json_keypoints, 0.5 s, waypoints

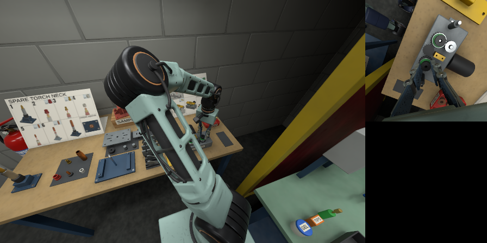R 412 -141 947, 1 0 -100, 73 69 1, 25. Base. Camera -1 110 1478, 71 -22 -67, -29 -96 0
{"arm": {"points": [411.1, -140.9, 1067.4, 395.7, -156.4, 947.3, 428.5, -125.6, 947.6]}, "base": [0.0, 0.0, 0.000]}

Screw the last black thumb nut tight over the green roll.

{"arm": {"points": [411.3, -140.7, 1066.8, 390.1, -160.7, 946.6, 434.2, -120.4, 947.0]}, "base": [-0.3, 0.4, 0.000]}
